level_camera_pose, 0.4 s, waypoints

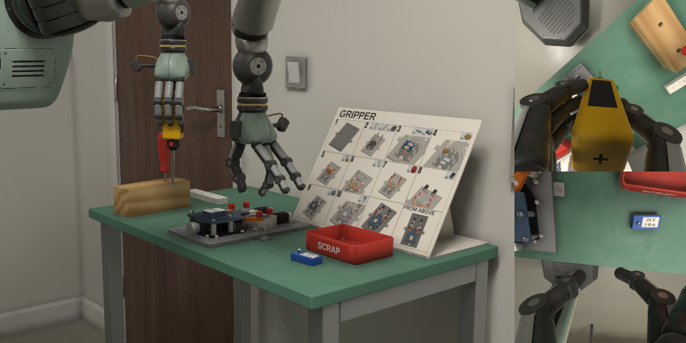R -11 269 1434, -1 100 0, 75 0 -66, 35, tips 0 -27 145, 23 102 129, 0 26 147, -23 102 129. L -193 159 1695, -2 100 0, 11 0 99, 36, tips 0 27 144, 23 -23 146, 0 -26 146, -23 -24 146. Base. Camera 414, 0 17 99, 100 0 0
R497567608499600500575500434035t500500500i500500500m500500500r500500500 L452540674498600500511500599036t500500500i500500500m500500500r500500500 B500500500

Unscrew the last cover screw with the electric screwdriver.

R497567608499600500575501434035t500499501 L466540654498600502553500585021t500473489i500515495m500516495r500514496
